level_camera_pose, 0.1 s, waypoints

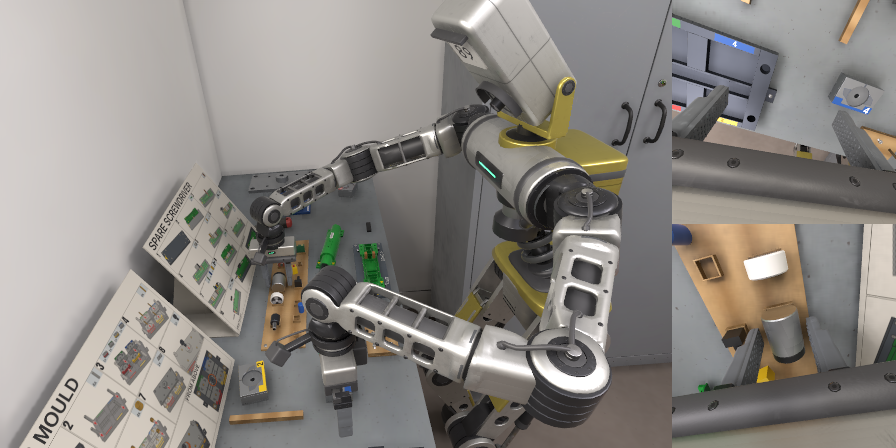R -198 729 923, 0 100 0, -100 1 -4, 46. L -35 606 468, 0 100 0, -14 0 99, 110. Base. Camera 758, -4 52 85, 100 7 0
R451682481500600500400501496046 L491651367500600500486500599110 B500500500

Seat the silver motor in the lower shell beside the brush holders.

R451682481500600500400500497029
